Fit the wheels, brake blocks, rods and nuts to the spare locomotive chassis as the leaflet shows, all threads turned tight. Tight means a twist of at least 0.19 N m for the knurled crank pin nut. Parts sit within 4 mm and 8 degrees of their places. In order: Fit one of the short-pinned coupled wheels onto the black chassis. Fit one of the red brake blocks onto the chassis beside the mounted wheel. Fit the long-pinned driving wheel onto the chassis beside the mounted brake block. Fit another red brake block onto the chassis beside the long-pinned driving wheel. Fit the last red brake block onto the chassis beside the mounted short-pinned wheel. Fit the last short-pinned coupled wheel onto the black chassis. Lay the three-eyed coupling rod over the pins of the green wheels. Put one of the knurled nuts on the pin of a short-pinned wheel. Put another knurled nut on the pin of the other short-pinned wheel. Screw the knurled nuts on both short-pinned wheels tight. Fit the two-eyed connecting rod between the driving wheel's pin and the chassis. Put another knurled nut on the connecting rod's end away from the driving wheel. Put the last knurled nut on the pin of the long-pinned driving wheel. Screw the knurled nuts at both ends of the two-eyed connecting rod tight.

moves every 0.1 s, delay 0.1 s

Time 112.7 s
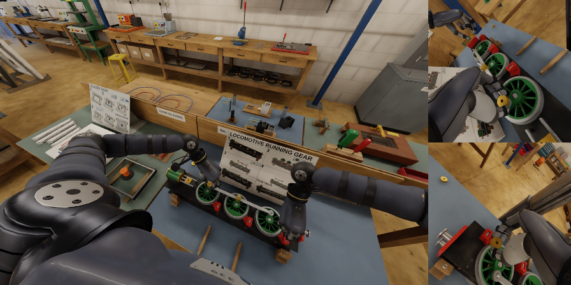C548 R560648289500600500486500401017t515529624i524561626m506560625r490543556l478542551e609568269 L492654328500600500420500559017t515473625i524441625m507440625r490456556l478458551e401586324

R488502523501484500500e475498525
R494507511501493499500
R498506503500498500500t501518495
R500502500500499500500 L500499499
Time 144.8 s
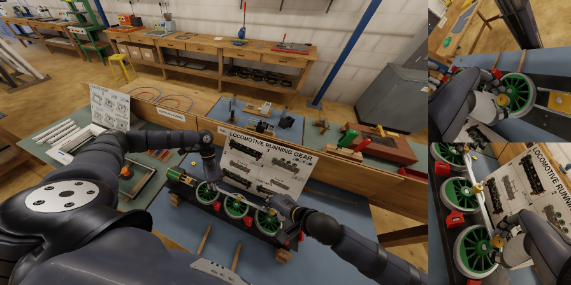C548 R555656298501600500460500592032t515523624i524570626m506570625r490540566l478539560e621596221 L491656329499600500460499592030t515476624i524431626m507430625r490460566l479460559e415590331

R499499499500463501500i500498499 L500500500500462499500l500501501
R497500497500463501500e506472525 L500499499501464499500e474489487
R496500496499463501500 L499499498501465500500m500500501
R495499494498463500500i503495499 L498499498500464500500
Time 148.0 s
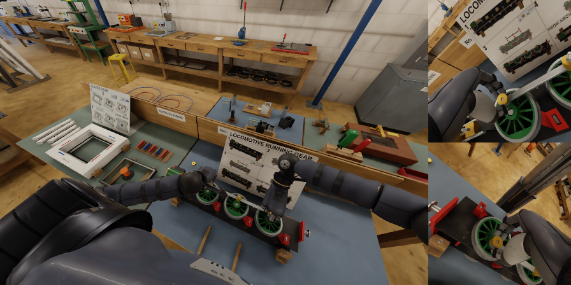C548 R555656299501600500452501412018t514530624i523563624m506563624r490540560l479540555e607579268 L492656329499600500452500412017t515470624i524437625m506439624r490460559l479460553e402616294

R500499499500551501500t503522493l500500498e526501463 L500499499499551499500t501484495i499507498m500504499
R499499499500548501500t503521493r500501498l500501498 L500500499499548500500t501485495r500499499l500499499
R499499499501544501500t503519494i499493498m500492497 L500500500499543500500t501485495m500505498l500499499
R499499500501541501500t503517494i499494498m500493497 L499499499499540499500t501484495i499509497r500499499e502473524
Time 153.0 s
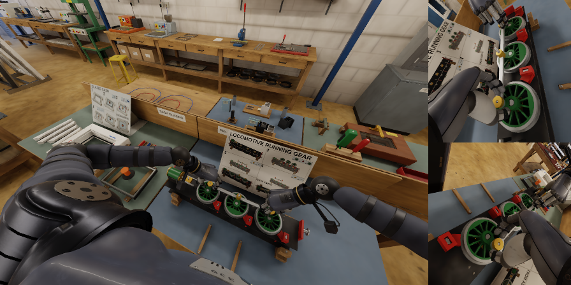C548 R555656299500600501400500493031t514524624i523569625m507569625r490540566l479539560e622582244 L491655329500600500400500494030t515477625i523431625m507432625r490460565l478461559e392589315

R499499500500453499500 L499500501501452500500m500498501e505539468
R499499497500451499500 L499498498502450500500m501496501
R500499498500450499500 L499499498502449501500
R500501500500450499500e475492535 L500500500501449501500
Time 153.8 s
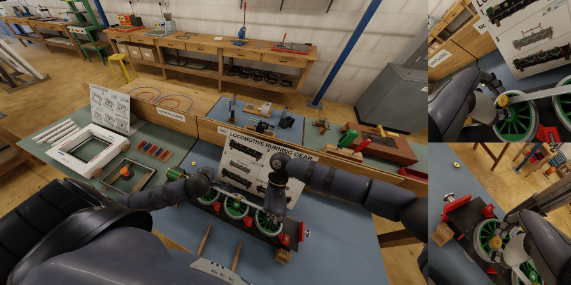C548 R555656299500600501497501400031t514524624i523569625m507569625r490540566l479539560e603578272 L491656329501600499496499400031t515477625i523430625m506431625r490460566l478461559e413626286

hold
Rt501504500i500498500m500497500 L500500500500500501500t500495500i500503500m500503500
Rt501506500i500497500m500495500 Lt500494500i500504500m500504500
Ri500496500 Lt500494500i500504500m500504500
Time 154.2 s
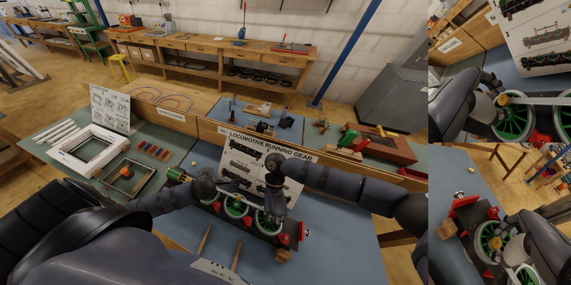C548 R555656299500600501506501400030t515524624i523569625m507569625r490540566l479539560e602578274 L491656329500600501506501400030t515476625i523431625m506431625r490460566l478461559e417629285

Rt500504500i500497500m500496500 Lt500499499i500504500m500504500
Rt500499500i500497500 Lt501492498i500502499m500502499
Rt500506498i500499500m500498499 Lt502483495i499506498m500505498r500499498l501500498
Rt502518494i499494498m499493497r500500498l500501498 Lt502477492i499508497m500507496r500500497
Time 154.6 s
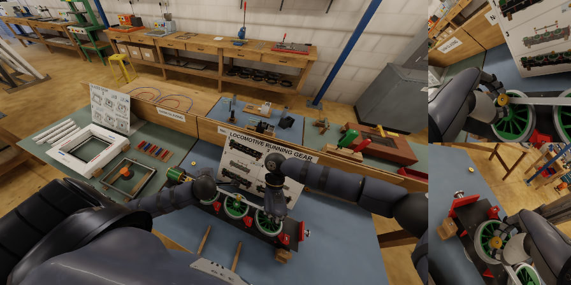C548 R555656299500600501506501400022t515527625i523564625m507564625r490540566l479539560e602578274 L491656329499600500506500400020t515471624i524436625m506437624r490460565l478461559e417629285

Rt503528490i499490497m499489495r500500497l501500497 Lt502476491i499510497m500508496r500500497l501500497
R500500500499502500500t502526491r500500497l501501497 L500499501500502500500t503475490i498511496m500509496r500500497
R500500499500519500500i499489497r500500497l501501497e508500493 L500499502500519500500r500500497l501500498e477485512
R500500499500539500500t503522492r500500497 L500499502500539500500t502477492i498511497m499508497r500500497l500500498
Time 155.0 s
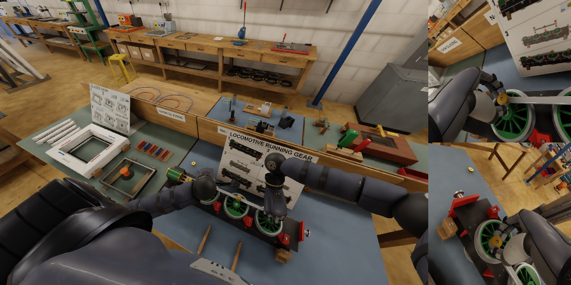C548 R555656299500600500501500400017t515531624i524564625m506562624r490540563l479540557e603578272 L492656328499600500501500400017t515469624i523436624m506438623r490460562l479461556e413626287

R500500499500548500500t503520493i498491497m500493497r500500497l500500498 L500499501500549500500i499510497m499507497r500500497l500500498
R500500499500551501500t503518495i498493498m500494498r500500497l500500498e526505468 L500499501500551499500t502478492i499509497m500506498l500500498
R500500499500551501500t503516495i498494498m500495498l500500498 L500499501500551499500t501480493m500505498r500499498l500499498
R500500499500550501500t503514496m500496499r500501498l500501498 L500500500500550500500t501481494i499508498r500499498
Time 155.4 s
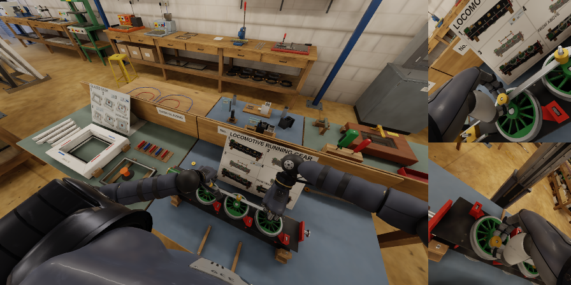C548 R555656299501600501435501424018t514530624i523564625m506562624r490540559l479540554e613581259 L492656328499600500434500424017t515469624i523436624m506438624r490460559l479461553e394606299

R500500499500547501500t502513497i499495499m500497499r500501498l500501498e523501462 L500499500499547500500t501482494m500505498l500499499
R500500499500544501500t502512497i500496499 L500499500499543499500t501483494i499508498r500499499l500499499
R499500499500542501500r499501499l500501499 L500499500499541499500m500505498e502472527
R499500499501541501500t502511497 L500500498499541500500t500484495i500511497m500503499r499499499l500499499e509477528
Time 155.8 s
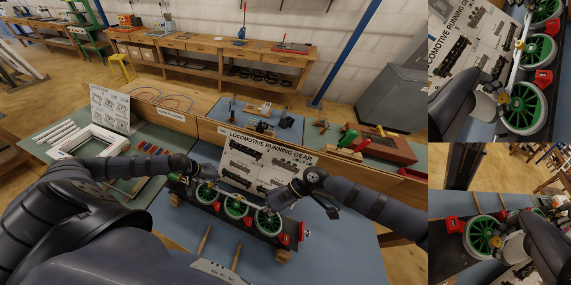C548 R555656299501600500403501476018t514530624i523564625m506563625r491541557l478541552e620581247 L491656329499600501403499476017t516468624i523434625m506439623r490459557l478459552e391594309

R499500499501541500500t502510497i499497499m500497499r499501499 L499500496499542500500t500484495i500513496m500501500r499499499e514484526
R499500499501540500500r500502499 L499500493498541500500i500515495m500503499r500498499e518495521
R498500498501539500500t502510497i499496499e506504475 L498500491498540501500t502490497i501513496
R498499498501538501500t502514496i499494498m500496498e499523468 L496501489498540501500t503491497i501511497m500501500r500499500
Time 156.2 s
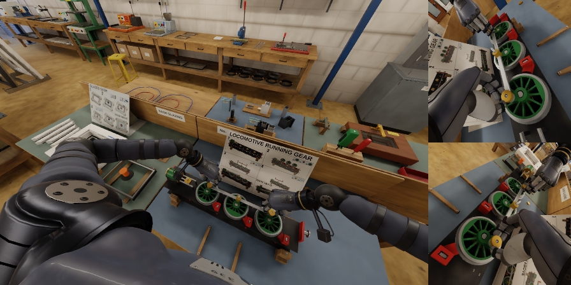C548 R555656298501600500407501537018t515530624i524564625m506562625r490542556l478542551e625579235 L492655331500600502406500535008t513461622i521433625m506442622r490458556l478458551e396587319

R498499498501539500500t502516495i499493498m500494498e493537464 L494501491499540501500t505494499i500507499
R498500498501540500500t502517495 L494501494499541502500t507498500i500506499m500498501
R498500500501543500500t503516495i498493498m500493497 L493502495499544503500t507501501i500505499m500498501
R498499501500547499500 L492502496499547502500t507504502i500504499m500497502
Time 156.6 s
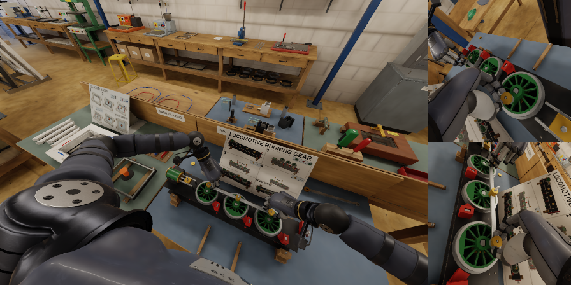C548 R554656298499600500449500586018t514531624i524564625m506563625r490543556l478542551e621594220 L492655329501600501449500586004t508458621i523436625m506443622r490457556l478458551e411592329

R499499501500550499500 L492501498500550502500t508504502i500503499m500496502r500500501l501500501e538501517
R499499501501551499500 L493501499500551502500t508503502i500502500r500501502l501501502e540496518
R499499501501551499500 L495501500500551502500i500501500r500501503l501501503e538496515
R500499501500551499500 L497501501500550502500t507499501m500499501r500501504l500501503e536495512
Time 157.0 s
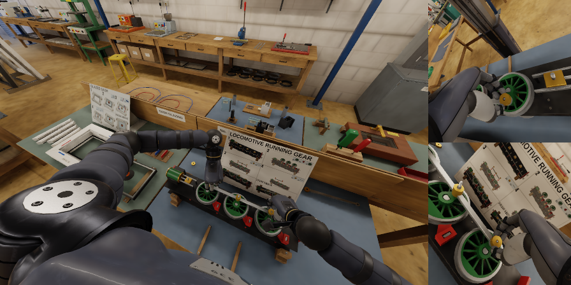C548 R555656299499600500512500599018t515531624i523564625m506563625r490543556l478542551e613607220 L492656329501600500512500599014t508467623i523436625m506439624r490457557l479459552e424592334

R500499500500536499500 L497501501500535502500t505498500m500499501r500501503l500501503
R500499500500515499500 L498501501501515501500r500501503l500501503
R500499501500504499500i499492498 L498501501501503501500i500501500m501499500
Rt502511497i499494498m500496498 Lr500501502
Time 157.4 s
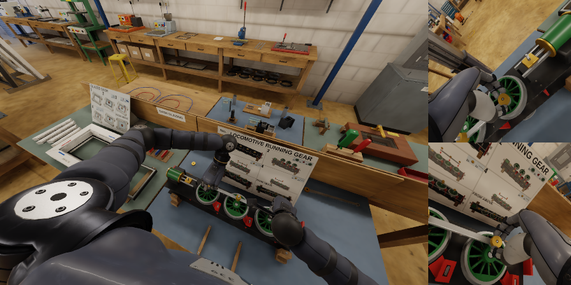C548 R555656298499600500559500581018t515531624i523564625m506563625r490543556l478542551e600619224 L492656328500600500559500580019t512470625i523435626m506437625r490459561l478460556e435590338

Rt502510498i499495499m500496499 Lt502497500l501500501
Rt501504499i500498499m500498499 Lt501499500m500501500
Rt500501500i500501500m500501500 Lt500501500i500499500m499501500r500499499l500500499
Rt500499500i500502500m500502500 Lt500502500i500498500m499499500
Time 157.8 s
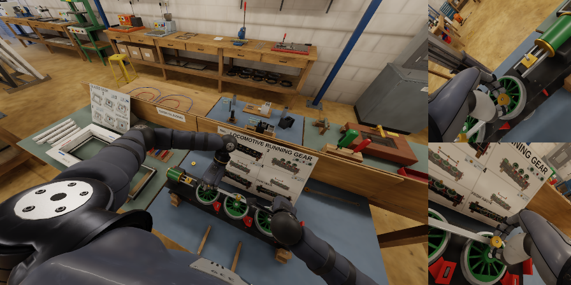C548 R555656299500600501560500580019t515529624i523564625m506563625r490543556l478542551e600619225 L491656329500600500559500580020t512471625i524435626m507436626r490460563l479460557e435590338

Rt500498499i500503500m500503500 L500500500t500503500i500497500m500497500
R500500500t500497499i500504500m500504500 Lt500504500i500496500m500496500
Ri500502500 Lt501505500i500496500m500495500r500501501l500500501
Lt502503500i500498500r500500502l500500502
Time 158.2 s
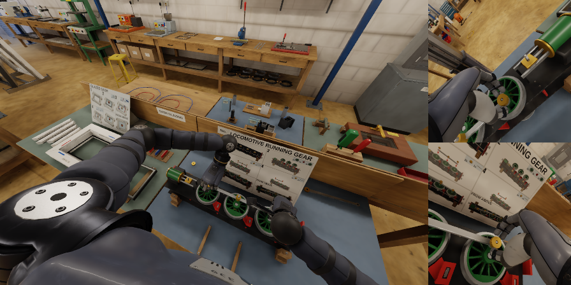C548 R555656299500600501560499580026t515527624i523568625m506567625r490543556l478542551e600619225 L491656329499600500559500581028t512475625i524431626m506433626r490459562l478460556e435591338

Rt500498500m500501500r500498504l501498503 Lr500500502l501501502
Ri500501500m500501500r500499503l500499503 Lt502500500r500500502l501500502
R500500500500499500500t500498501r500498506l500498505
R500500500500484500500m500501501l500499503 L500500500500485500500r500501501l500500501e491498499
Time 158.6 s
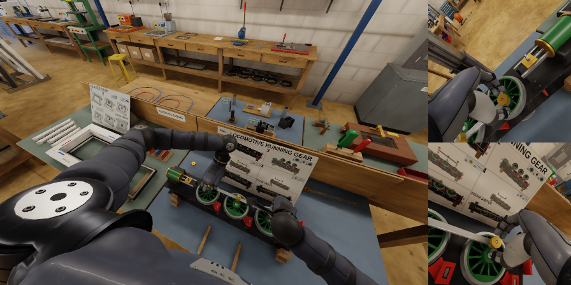C548 R555656299500600501560500580029t515525624i523569625m506569625r490542559l478541554e600619225 L491656329499600500559500581032t514477625i524429626m506430626r490459565l479461559e435591338

R500500500500464500500r500500504l500500503 L500500500500464499500r500501501
R501500500500453500500m500501500r500500502l501500502 L500500500500452499500
R500499499500450500500r500500502 L499500499500450500500
R499499499500449500500r500500502l500500501 L499500500500450500500e460496487
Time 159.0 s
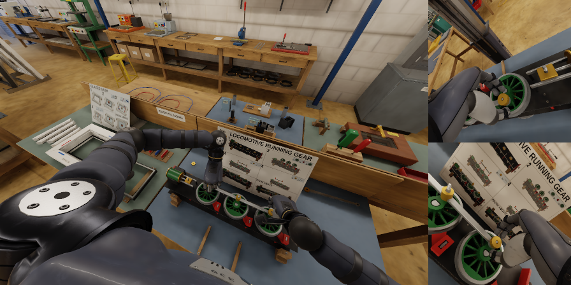C548 R555656299501600500500500600031t514523625i523569625m506570625r490541564l479540558e615605219 L491656329499600500499500600032t515477625i524429626m506430626r490460566l479461559e422591334

R499500500500449500500r500500502l500500501 L499500500500450499500
R501500500500453501500 L500500500500453499500
R500499500500459501500r500499501e516464519 L500500501500458499500i500501499
R498499499500462501500i501498500l501499501 L501499502501462499500
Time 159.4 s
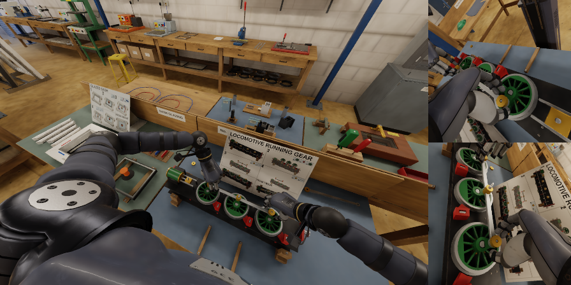C548 R556656299501600501441500581033t514523625i522572625m506570625r490541566l478540559e623593221 L491656328499600499441500581034t515477625i524430626m507427626r490460566l479461559e409589329

R497499497499462501500i502497500 L502499504502462499500m498505499
R495500496498462501500i503496500 L503499506502462499500m498507498
R495500495498461501500i504496500 L503500508503461499500m495508497
R500500501499460501500i501499500 L504500510503459499500m494509497e482502482
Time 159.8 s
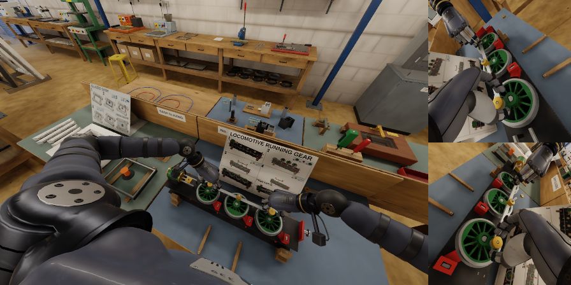C548 R556655299501600501405501530031t514523625i524569625m506570625r490540566l479539560e625583236 L491656327498600498405499531034t515477625i524431625m511425626r490460566l479461559e397585322

R501501504499459501500 L505500514503458499500m493510497e484515475
R501502506499458500500 L504500518503456499500m493510497e488525470
R500501506499457500500i500501500 L500503506500456500500m499501500e494530470
R499500501500455499500 L498500501501454500500m502496501e501533471
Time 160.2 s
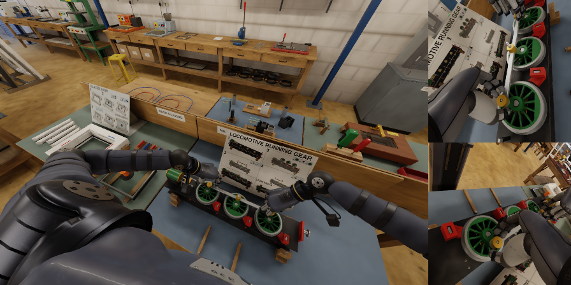C548 R555656298500600500403500475031t514523625i524569625m506570625r490540566l479539560e620584243 L491656328500600499403499476029t515477625i524431625m504435623r490460566l479461559e391590311

R499499497501452499500 L498499498502451500500i500499501m502495502
R500499497500450499500 L500499498502449500500
R500500500500450499500e475493537 L501500500501448501500
R501501502500450499500e475487536 L501500502501448501500
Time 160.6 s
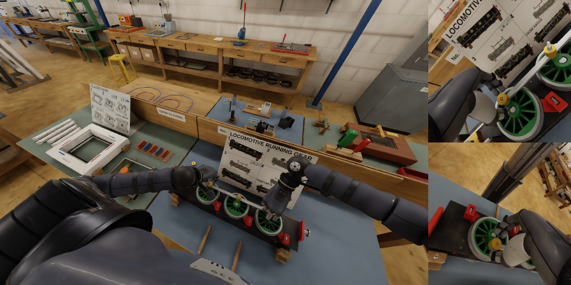C548 R555655299500600501453501412032t514523625i524570625m506570625r490540566l479539560e609583265 L492656329500600500453500412032t515477625i524430626m506430625r490460566l479461559e399613296

R501501502500450499500 L500500501501449501500
R500500500499461499500 L500500499500461501500
R500500499500482500500 L500499497500481501500
R500500499500496500500
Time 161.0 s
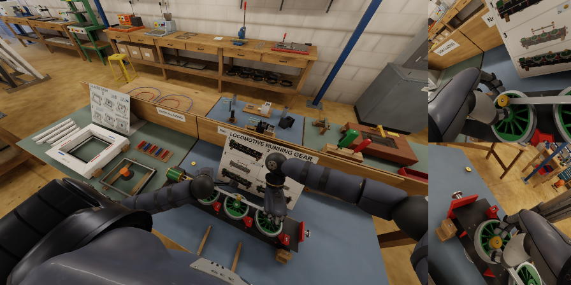C548 R555656298500600500505500400032t514523625i524570625m506570625r490540566l479539560e602580272 L491656329501600500505500400032t515477625i524430626m506430625r490460566l479461559e414627287

hold
Rt501506500i500494500m500495500 L501501501t500492500i500506500m500505500
hold
Rt500506500i500494500m500495500 Li500506500m500505500
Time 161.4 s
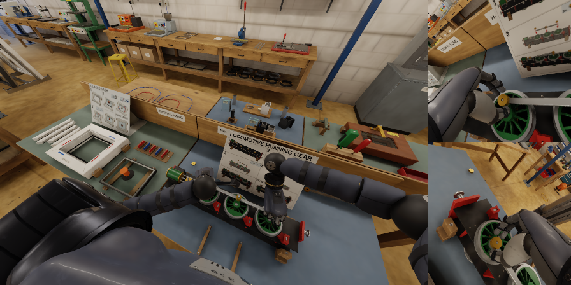C548 R555656299500600500506500400026t515526625i524567626m506567625r490540566l479539560e601580273 L491656329500600500507500400025t515473625i524433626m506433625r490460566l479461559e416628286

Rt500503499i499498499m500499499 Lt501496498i500502499m500500499
Rt501511496i499495498m500496498r500501498l500501498 Lt500497499i500502500m500502500
Rt502520493i498492497m500493497r500500497l500500497 Lt500496499
R500500500500511500500t502523492i498489497m499491497r500500497l501500497e505498496 L500500500500511500500t501494499i500503500m500501500e486491509
